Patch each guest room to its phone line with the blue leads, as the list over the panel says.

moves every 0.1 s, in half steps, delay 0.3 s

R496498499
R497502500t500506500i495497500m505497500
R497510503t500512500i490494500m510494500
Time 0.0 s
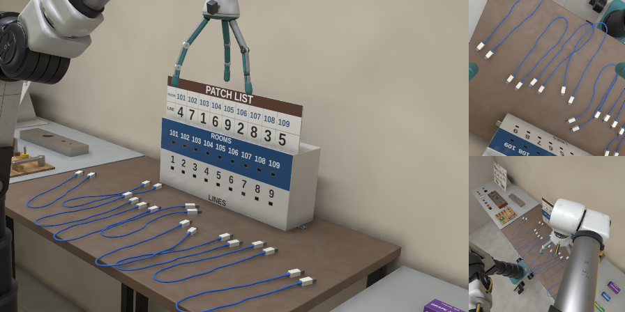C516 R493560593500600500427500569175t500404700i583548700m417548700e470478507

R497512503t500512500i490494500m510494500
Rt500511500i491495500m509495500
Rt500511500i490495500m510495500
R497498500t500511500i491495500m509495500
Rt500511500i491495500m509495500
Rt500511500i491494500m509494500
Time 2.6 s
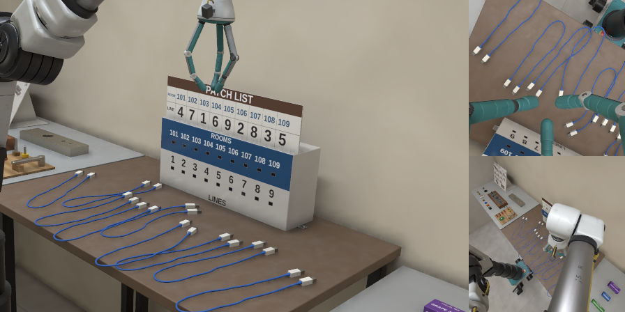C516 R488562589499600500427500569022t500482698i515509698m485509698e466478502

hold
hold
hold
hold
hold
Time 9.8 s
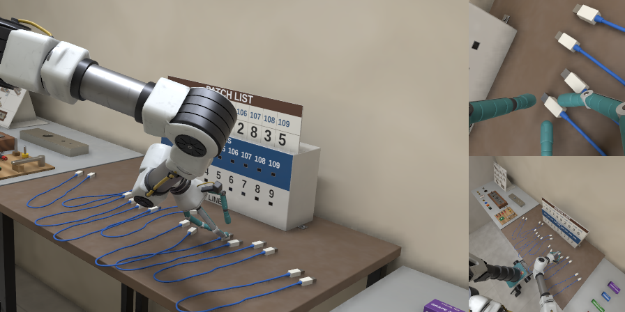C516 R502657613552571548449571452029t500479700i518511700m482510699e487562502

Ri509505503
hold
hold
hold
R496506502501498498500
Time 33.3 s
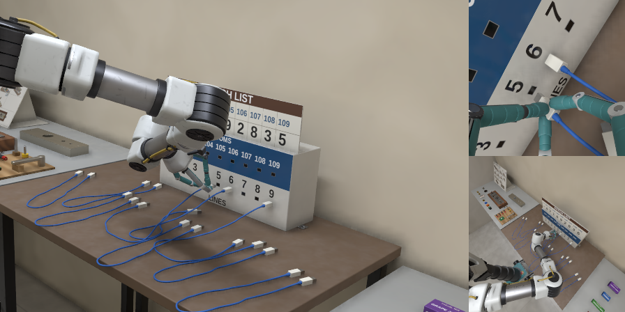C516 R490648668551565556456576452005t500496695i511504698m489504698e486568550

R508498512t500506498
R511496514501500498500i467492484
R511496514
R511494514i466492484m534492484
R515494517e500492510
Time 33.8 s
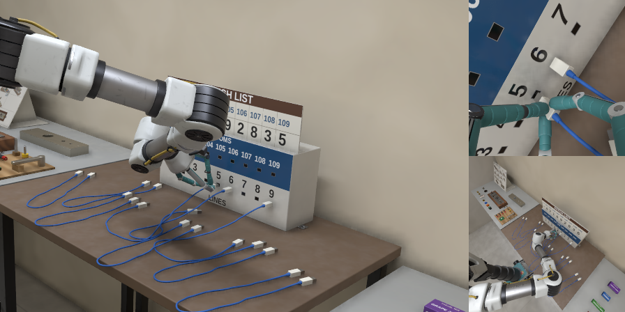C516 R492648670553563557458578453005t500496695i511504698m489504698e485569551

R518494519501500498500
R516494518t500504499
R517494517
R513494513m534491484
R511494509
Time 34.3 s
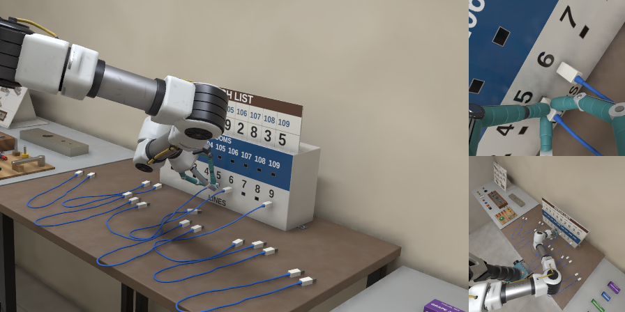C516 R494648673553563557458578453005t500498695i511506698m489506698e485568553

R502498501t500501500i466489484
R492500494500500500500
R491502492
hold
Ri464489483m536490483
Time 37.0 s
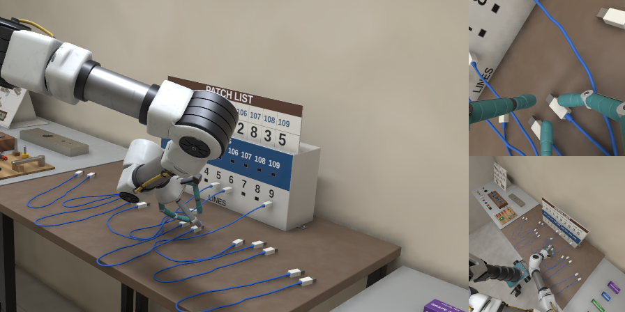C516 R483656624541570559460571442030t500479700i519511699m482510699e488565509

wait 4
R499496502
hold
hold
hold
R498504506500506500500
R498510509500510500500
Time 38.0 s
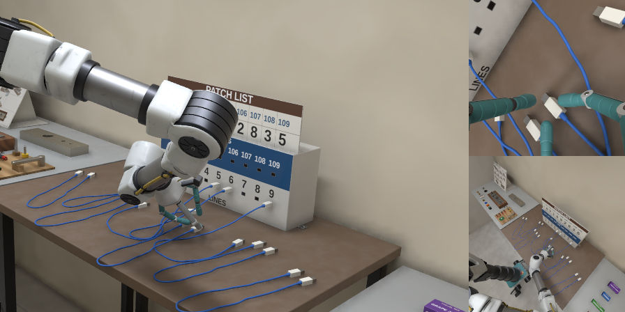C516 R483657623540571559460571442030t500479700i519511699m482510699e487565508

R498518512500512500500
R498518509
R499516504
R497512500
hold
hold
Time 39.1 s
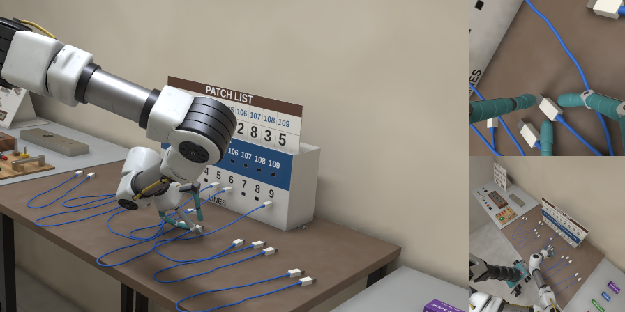C516 R484662625543571556457571444030t500479700i519510699m482510699e487568512

R499498502500500500500t500511496i486493495m513493495
Rt500519492i475486489m525486489
Rt500524490i468483485m532483485
R497496500t500519492
hold
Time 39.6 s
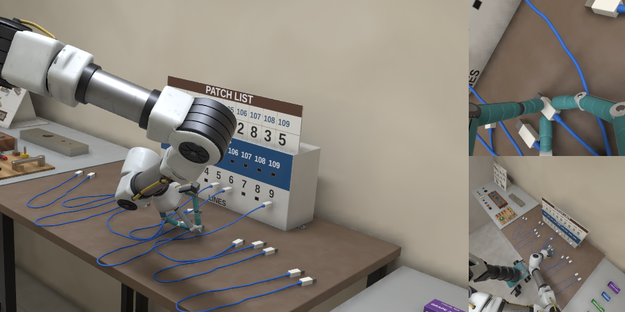C516 R484662625543571555457570444009t500493697i512505698m488504698e487569513

hold
R496498499
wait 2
R496486499
R497470500
R496442505501502498500e508470491
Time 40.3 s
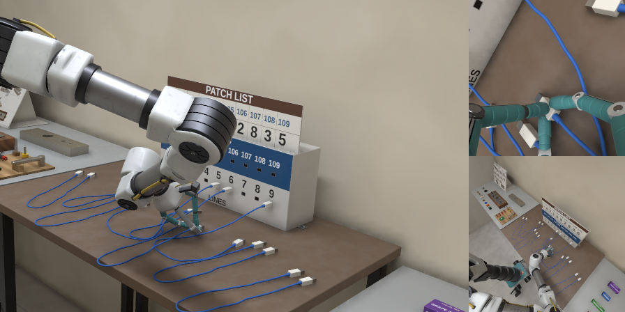C516 R484662625543571556457571444005t500497695i511503698m489503698e487569513

R493420515
R483408540503504497500
R473408568
R462430601503504497500
R457452620503504497500
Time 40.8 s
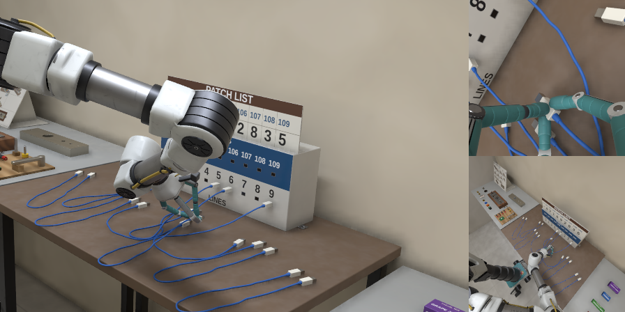C516 R483653626544570556456571445005t500497695i511504698m489503698e488565512

R452474631503504497500
R451482636503504497500e486512641
R452486636504504495500e476510643
R453490637505504497500
R460498635505504497500
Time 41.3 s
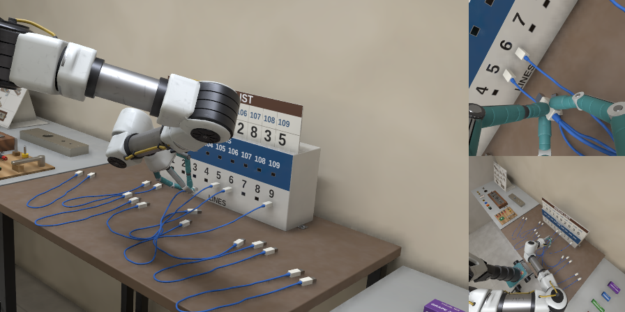C516 R477642647547569556456573447005t500497695i511504698m489503698e490564532

R469508630504504498500
R485522611503504497500
R499532587503504497500
R509536556
R512528533
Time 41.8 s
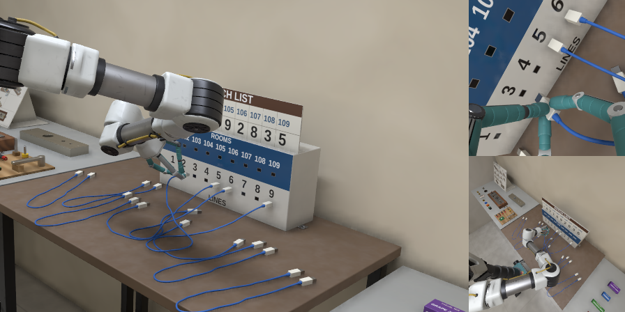C516 R469642675550566556456575450005t500497695i511504698m489503698e483567560

R507516516503500500500
hold
R499502502
hold
hold
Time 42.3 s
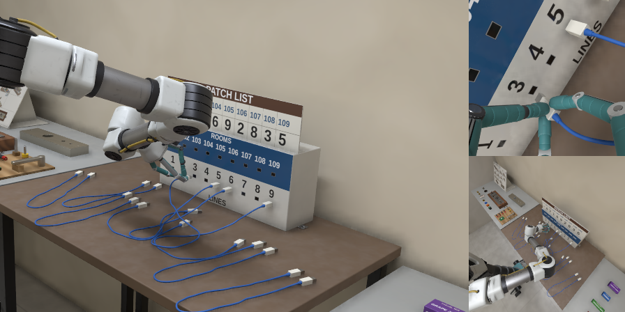C516 R471647685551565556456576452005t500497695i511504698m489503698e477571570

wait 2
R502498501504500495500
R505500507508500491500
R508500509506498489500
R507500511505498491500
R510496513504500495500
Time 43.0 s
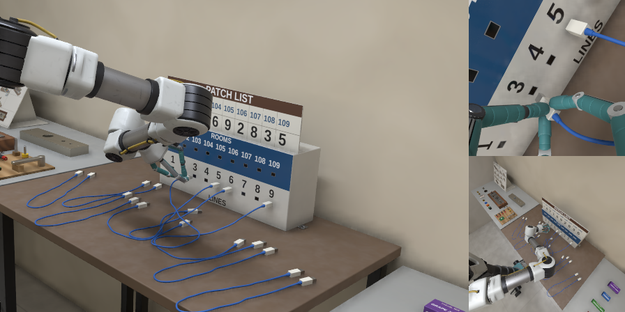C516 R471648685552564557457577453005t500497695i511504698m489503698e477572570

R511496514
R511496514
R510496513501500498500
R510496510
R508496509t500514494m531484485
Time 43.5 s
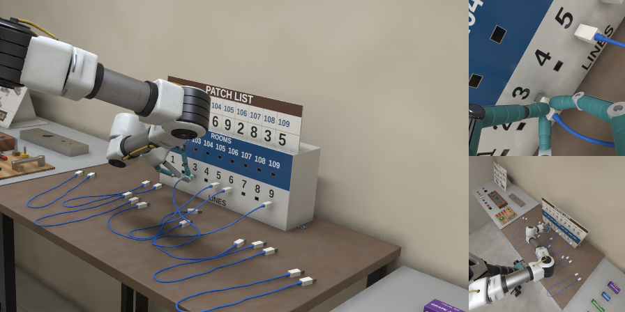C516 R474648688554560559461580455004t500497695i511504698m489504698e476573570

R505496507
hold
hold
R500498503t500507498i484492494m516491494
R497498500500500500500t500499500i500499500m500500501
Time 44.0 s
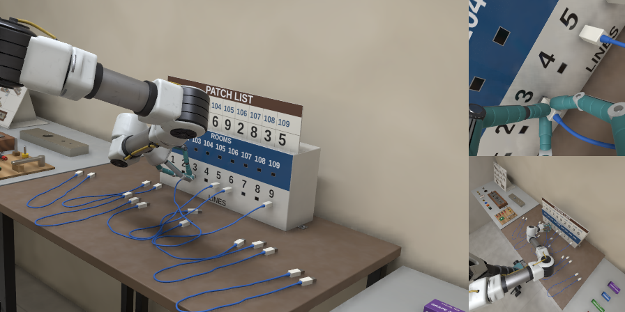C516 R475648689554559559461580455004t500498695i511504698m489504698e476573571

R495500496i501500500m499501500
R491502492t500498500i501501500
R486502486t500498500i501501499m499501499
R481504482501500498500t500497500i502501500m499501500
R480504481504502498500t500489502i505504500m495504500
R483504483505502497500t500488503i504504501m496504500e499508494
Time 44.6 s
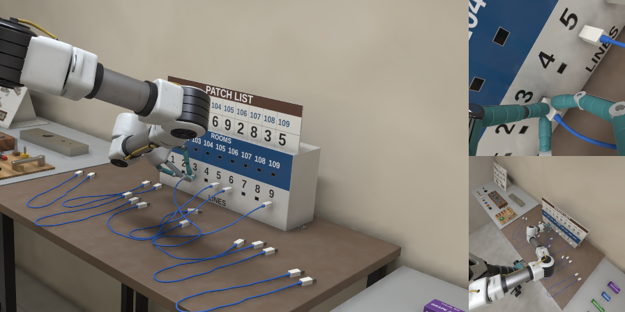C516 R475648689554559559461580455008t500497695i513505699m487505699e476574571

Rt500490503m497503500
R493498497t500495502
Rt500497501i500501500
R496498499m500501501
hold
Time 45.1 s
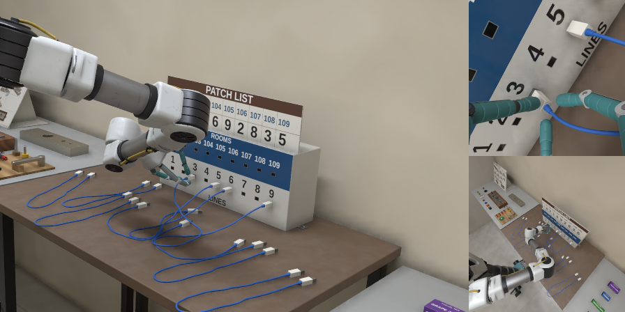C516 R472649685555558560461582457025t500483698i518509699m483509699e476575569

hold
Rt500504501i493496502m507496501
Ri493496501
Ri492496500m508495500
Ri493496499m507496499
hold
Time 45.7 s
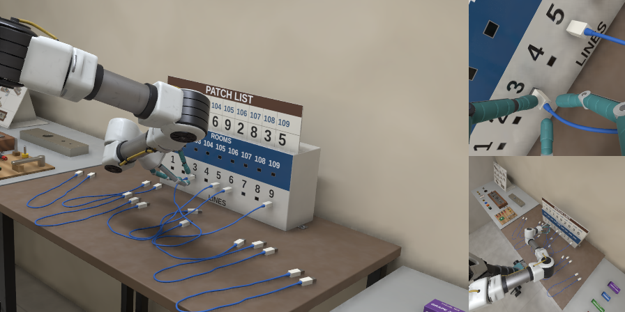C516 R472649685556557560462582458021t500483700i515508701m486508700e476575570

Ri496497499
Ri493496499m504498499
Ri491495497m506497498
Ri489495496m508497497
Ri488495495m510497496
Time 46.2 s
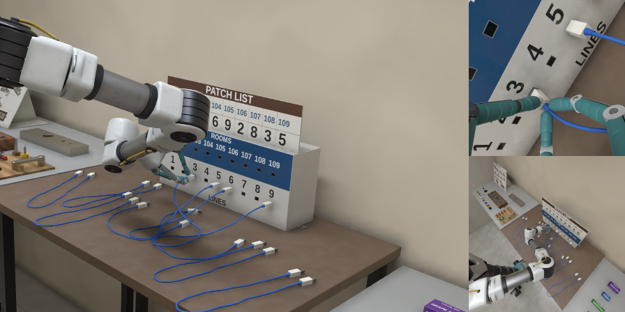C516 R472649685556557560462582458010t500484700i508504700m492504700e476575570

Ri488495495m513498496
Ri488496495m515498496
hold
hold
R505496507
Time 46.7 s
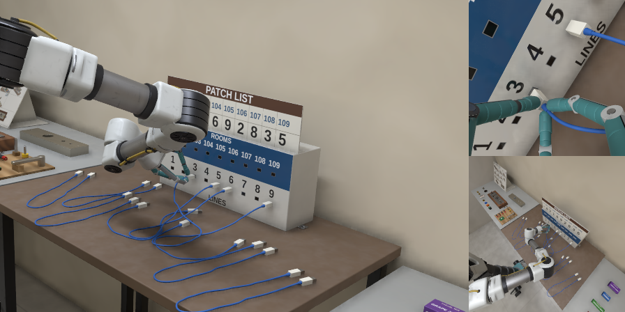C516 R471649685556557560462582458008t500484700i507503700m493502700e476575570

R510492510501500498500
R514490514
R519488518
R522490520504502498500i495498499m500498499
R524488522507502495500i493495498m500496499
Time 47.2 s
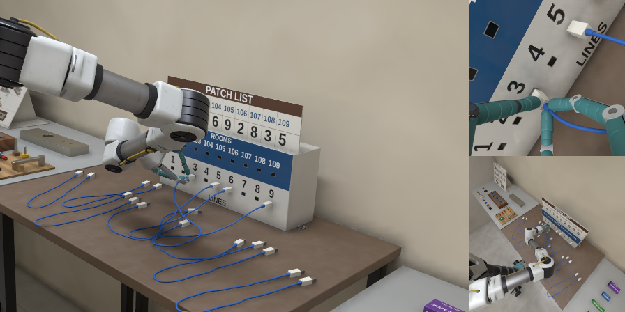C516 R472648686556557560462582458009t500484700i508504700m494504700e476575570

R519490518i490492497
Ri490489496
Ri492487496m505491498
Ri493489497m504492498
hold
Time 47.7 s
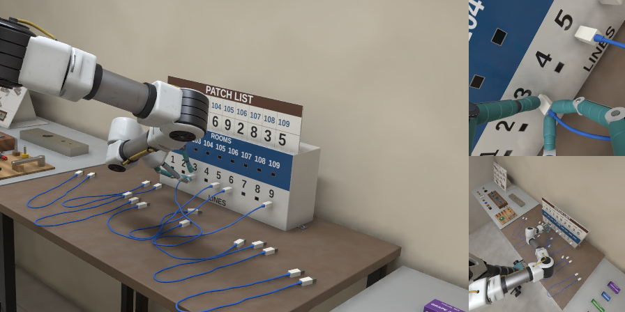C516 R474647687556556561462583459015t500484700i507509700m490510701e476575570

hold
R499500504500500500500i496495499m503496499
R487504494499500502500i499500500m501500500
R480496484497500503500t500499500i501501500m499500500
R477484471t500498500i502502500m498501500
R483468448t500497500i502502500m497502500
R499462425499502502500t500494500i508503500m494502500
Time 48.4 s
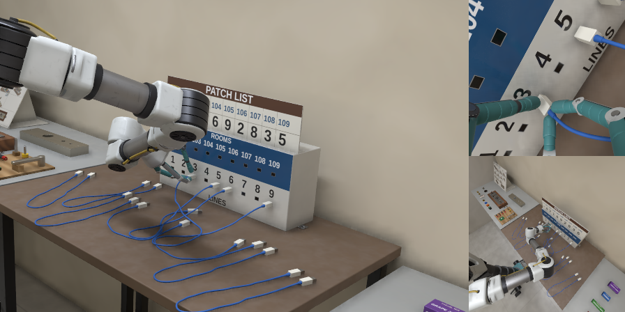C516 R474647687556556561462583459015t500484700i507508700m489510701e476575570

R525472402497504503500t500494499i510502499m493501499
R548486390495506503500t500497499m495500499e545474403
R568498385495508503500i504500500e543476390
R575506386495508503500t500501500i502499500e538474387
R578510385496508505500i501499500m500499500e532474382
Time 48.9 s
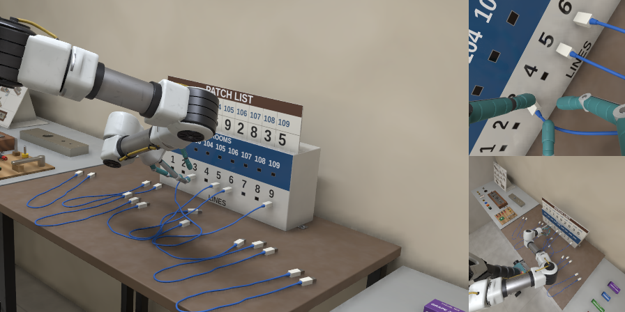C516 R474643674556558559460581458031t500477699i516512700m482512700e481572562

R579510387495506506500
R579510387495508506500
R579510387493508505500
R578510388495508503500
R576510387495506503500
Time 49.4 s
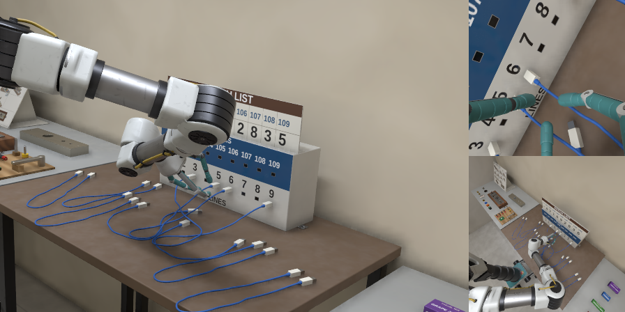C516 R490645650556562555455578457032t500478699i519511700m481511700e488567539

R578510388496506505500
R578510385495508506500e488470385
R579512387495508506500e485466392
R577514390495508506500
R566524406495506503500
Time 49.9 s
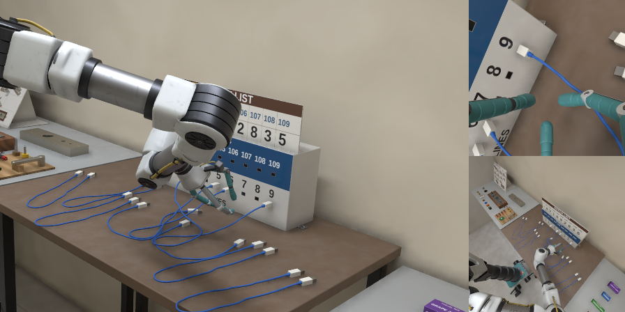C516 R507647627557566550450575457032t500478699i519511700m481511700e489563515

R549536427495506503500
R532540451495506503500
R518536471
R509520486
hold
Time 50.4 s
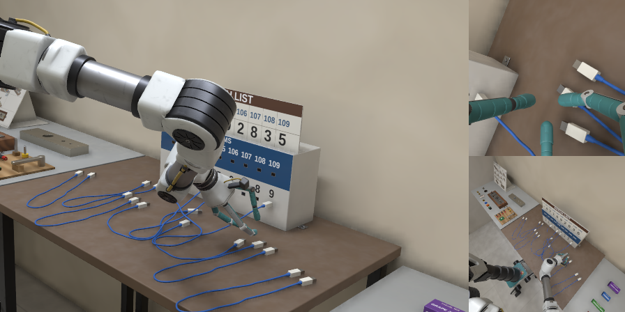C516 R521653607557570544445572457032t500478699i519511700m481511700e486558497

hold
R497498500
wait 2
R502502504t500504500i497498500m504498500
R507506508t500506498i492495497m509495497
R507508511500500503500t500501500i498499500m502499500
R505506509t500503500i496498499m505497499
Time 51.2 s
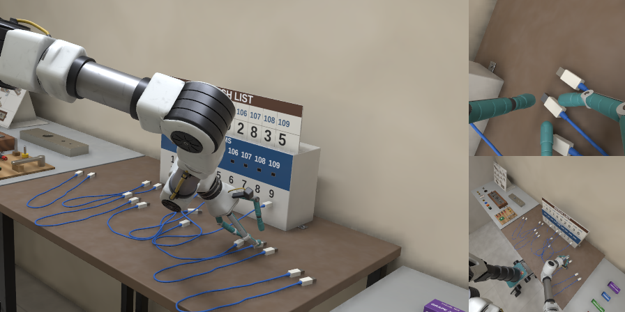C516 R523657604557571543444571457032t500478699i519511700m481511700e485559496

Rt500510498i488493496m513493496
R502498501t500501500i499499500m501499500
Rt500496501i505503502m494504502
hold
Rm495503501
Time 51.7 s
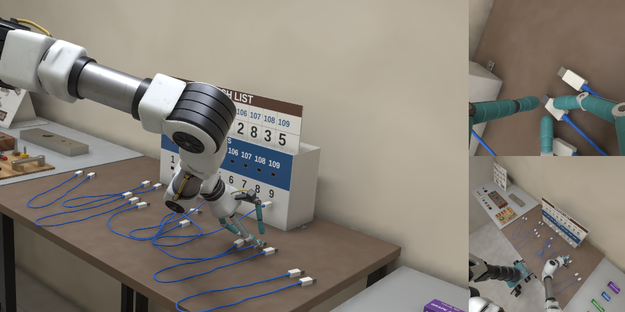C516 R524659606556571543443570457012t500486698i510506697m491505698e486559497

hold
R497500500
R496508499500502497500
R494514501
R494514501
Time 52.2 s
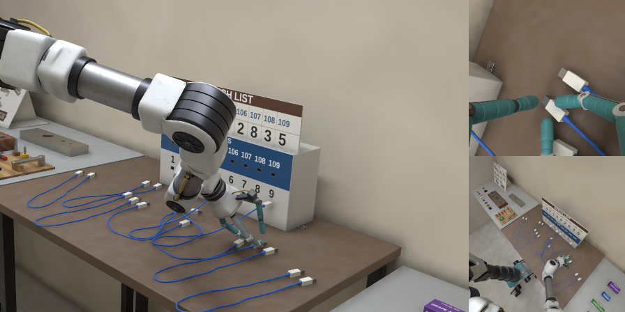C516 R524659606556571543443570457023t500482699i515509699m484509699e486559497

R496510502
R497508500
hold
Rm498504501
Rm498506501
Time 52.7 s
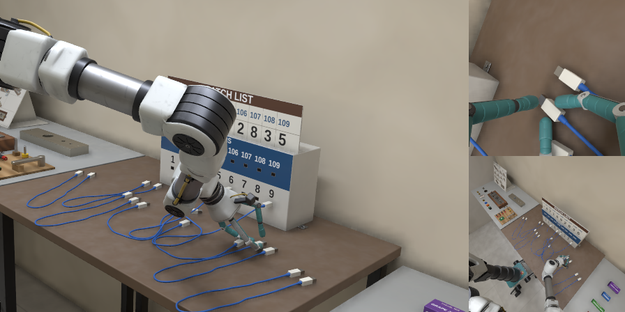C516 R524661606557571542444571458022t500482699i515509699m485506699e486561499

Rm497507502
Rm497508502
hold
Rm496509502
Rm496510502
Rm495510503
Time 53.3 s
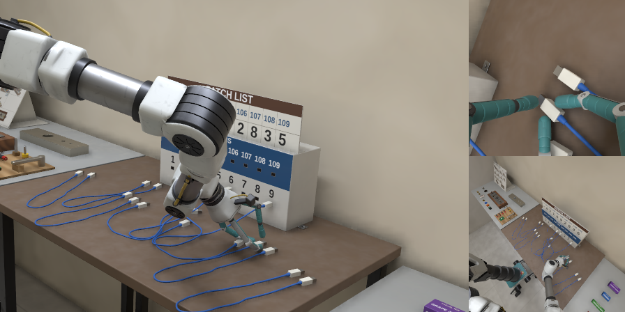C516 R524661606557571542443571458021t500482699i515509699m486505698e486561499

Rm495510503
Rm495511503
Rt500501500i499499500m499506502
R496504499t500504500i496498500m504500500
Rm504499500
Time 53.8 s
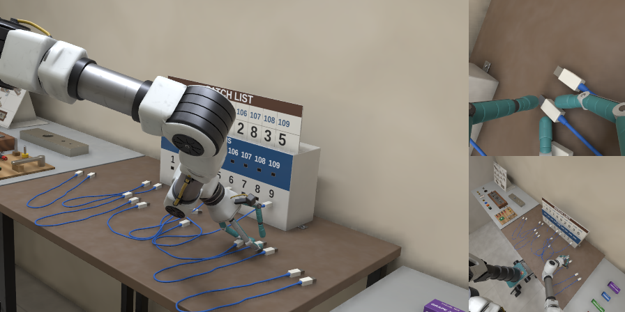C516 R524661606557571543443571458022t500482699i515509699m485507699e486561499

Rt500504500i496498500m505499500
R498502499t500504500i500501500m500503500
hold
Rt500503499i492497498m508499498
Rt500510496i481490493m518493494
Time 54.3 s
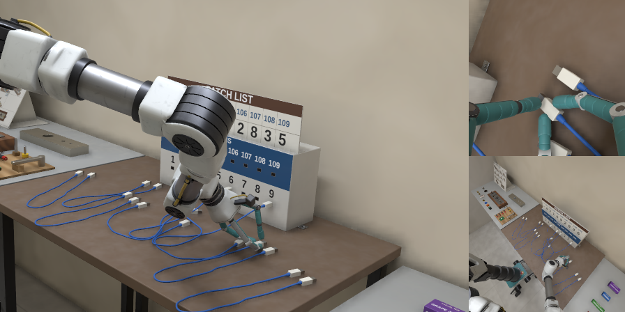C516 R524662605557571542443571458015t500486699i513507700m488504699e486561499

Rt500518492i471484487m528487488
Rt500518492i468484484m531487485
Rt500514494i467485484m532488485
Rt500512495m533488484
Rt500509497i468486484m532493485
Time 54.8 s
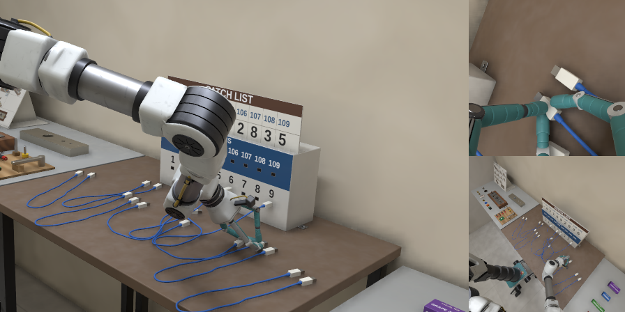C516 R524662605557571542443571457005t500496696i512504699m490500698e486561499

Rt500509498i479487490m526495489
Rt500504500i485490494m520499493
Rt500491504i500498500m506507500
Rt500493503i496496499m509505499
Rt500490505i503501501m497507502
hold
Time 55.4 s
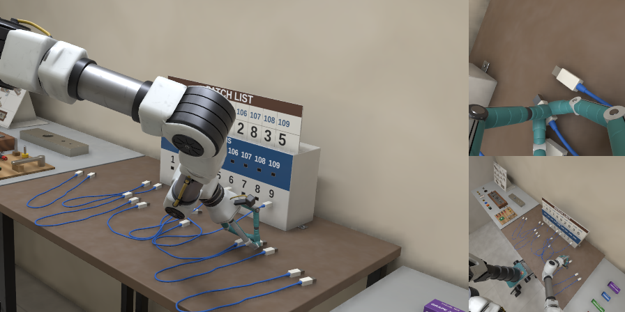C516 R524662605557571542444571458000t500501694i505504698m493494697e486561499

hold
Rm499508501
Rm499510502
R497498500t500497501m500511502
Rm500513502
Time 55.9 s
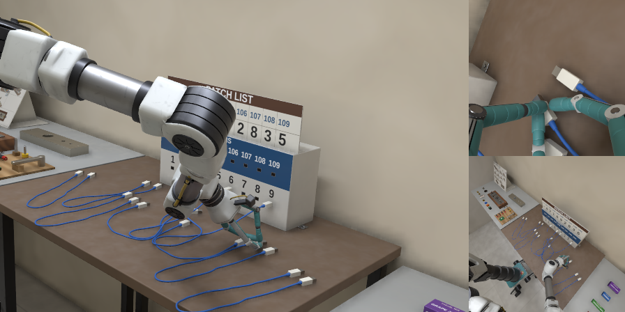C516 R524662605557570542444571458006t500493699i509505699m490494698e486561499

Rm500514503
Rm500515503
Rm500516503
Rm500517503
Rm500519503
R495502496t500496500i503502500m497522503
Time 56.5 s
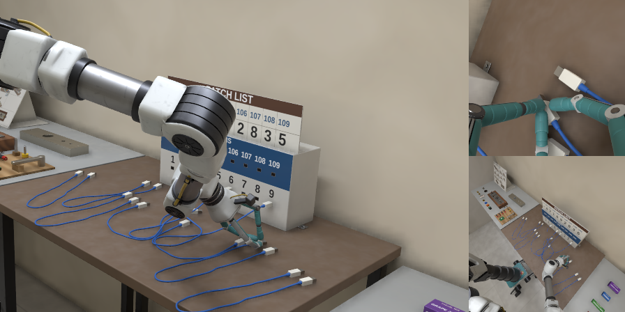C516 R524661606557570543444571458006t500491699i509505699m492498698e486561499

R486492489t500491500i508505500m490525503
R477482481t500489500i510506500m484528503
R472476477t500492500m482527503
R472478480m483523502
R480482489m493510500
Rm497499500
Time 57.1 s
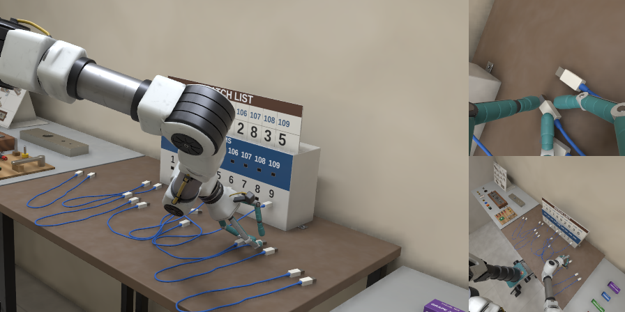C516 R523659605557570543444571458021t500482699i516509699m489508698e486560497

Rm501493500
Rm504486500
Rm506487499
Rm505490499
R502498504500498500500
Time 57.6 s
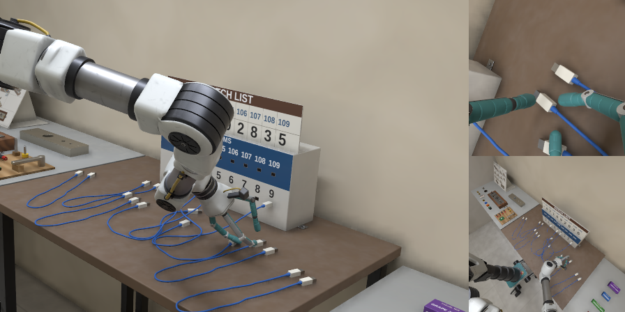C516 R520657602557571542444571457041t500478699i519511699m475525700e485559494

R507500511500496500500
R513502516500494500500
R515504517500494500500
R510502516
R505500509
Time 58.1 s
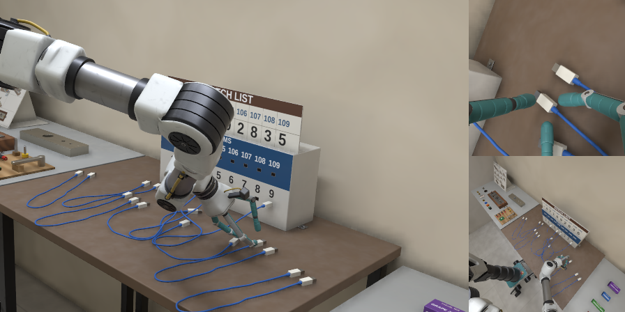C516 R520657603556571543444571457032t500478699i519511699m481511699e485559494

hold
hold
hold
R501500506500498500500t500503500i497498500m502498500
R504502511t500503499i496497499m504497499
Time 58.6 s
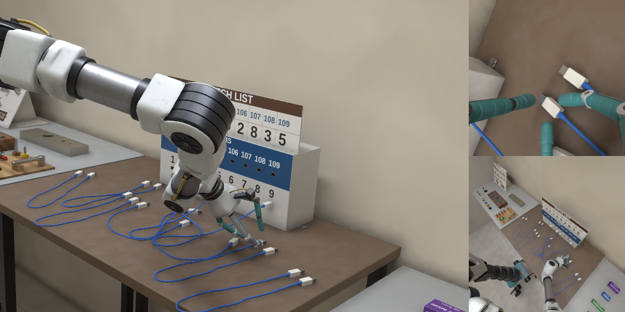C516 R523658605555571544445571456032t500478699i519511699m481511699e485559496

R506502512t500511496i486492495m514492495
R505500509t500501500i499500500m501500500
Rt500507499i491495498m508496498
R499498502t500496503i506504503m494503503
hold
R497498500t500495501
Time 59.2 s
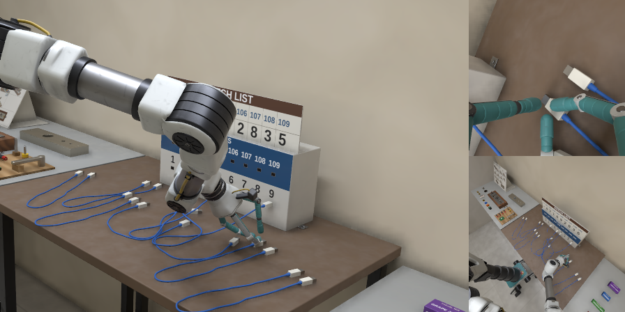C516 R524659607555571545445570455016t500485698i511507698m488507697e486560497

hold
Ri501500500
R497502500
R498508499
R498514499
R498514499
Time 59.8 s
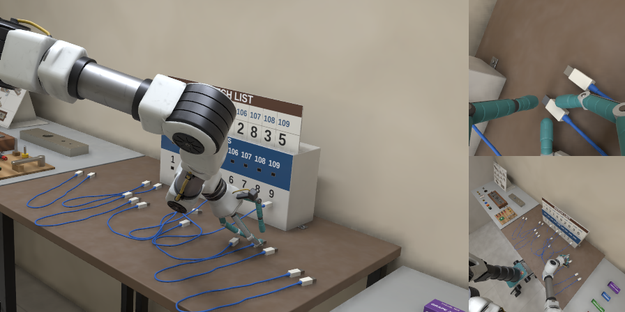C516 R524659607555571545445570455024t500482699i516509700m484509699e486560498

R497512500
hold
R497502500
R497500500
Rm500501500
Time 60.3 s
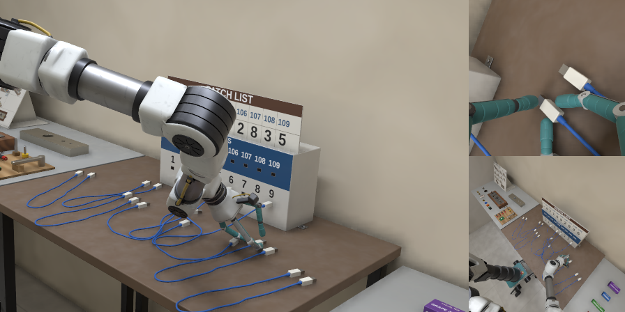C516 R524662607555571545445570455024t500482699i516509700m484509699e486561498

hold
Rm500502500
hold
Rt500502500i497499500m502501500
Rt500504500i496498500m504499500
R497500500i496498500
Rt500504500i496498500m504499500
Rt500504500i499500500m499502500
Rt500504500
Rt500502499i493497498m506498498
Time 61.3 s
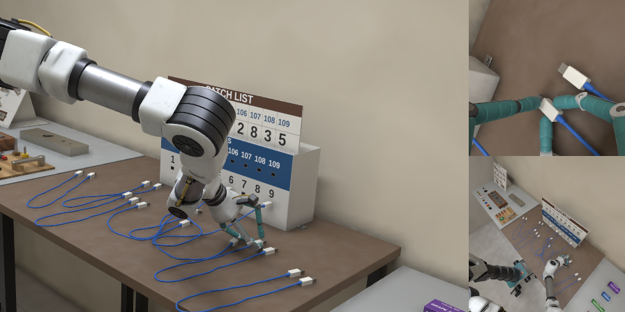C516 R524662607554571545445570455017t500485699i513507700m487506699e486561499

Rt500507496i485492494m515493495
Rt500513494i478488490m522489491
Rt500513495i476489489m523490490
Rt500509497m523491491
R499496502m524491490
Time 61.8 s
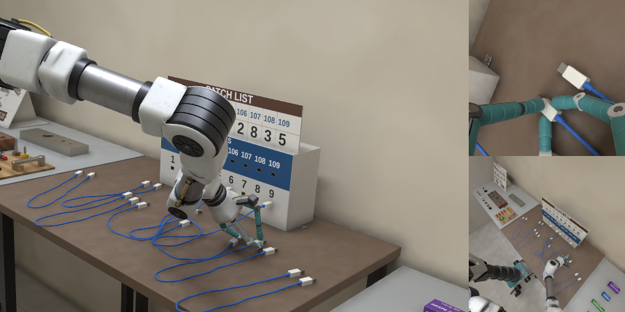C516 R524662607554571545445570455010t500492698i512504699m488504699e486561499

Ri476490489
Rm524492490
R497496500i475491489
Rt500507498
hold
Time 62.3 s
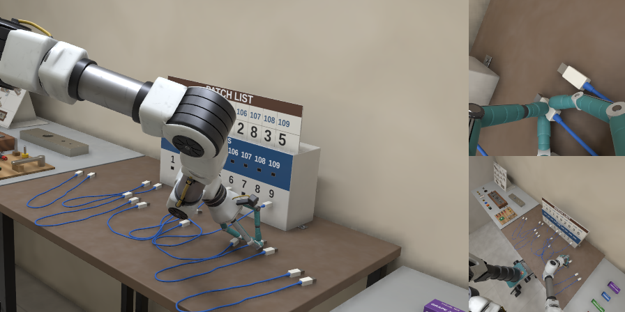C516 R524662607555571545445570455005t500496696i511503699m489502698e486562499

hold
R497484500m525493490
R497470500501498498500i475492490
R495446506
R489428514503496497500
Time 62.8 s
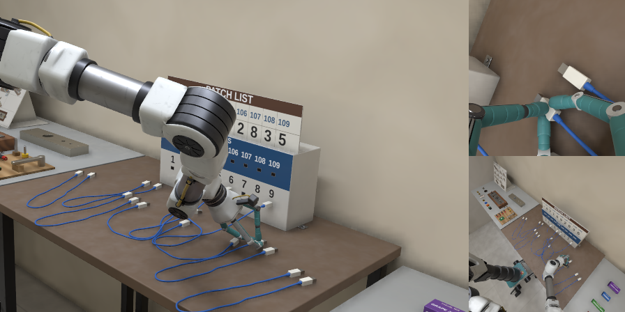C516 R524662607555571545445570455005t500496696i511503699m489502698e486562499

R477414535503494497500i474492489
R463416558503492497500e509476518
R449432585503492497500m526493490e518482548
R441452604503492497500t500506498
R435472612503492497500m526493489
